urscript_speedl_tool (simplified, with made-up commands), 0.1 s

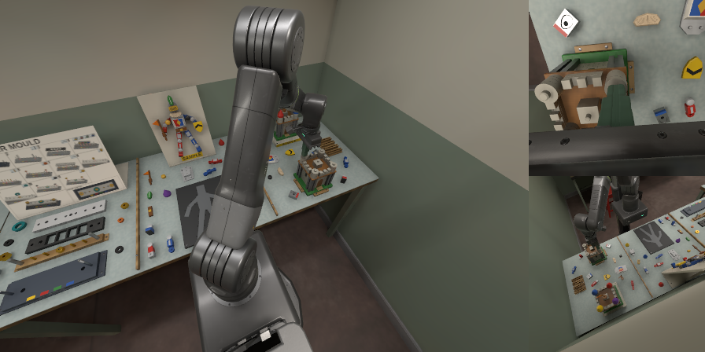R 174 576 599, 0 100 0, -39 0 92, 0. Base. Camera 743, 0 77 63, 100 0 0

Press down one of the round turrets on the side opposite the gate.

speedl(in_tool([-0.030, -0.005, -0.080, 0.00, 0.00, 0.00]), a=5)
rq_move(255)
set_base([0.000, 0.000, 0.00])
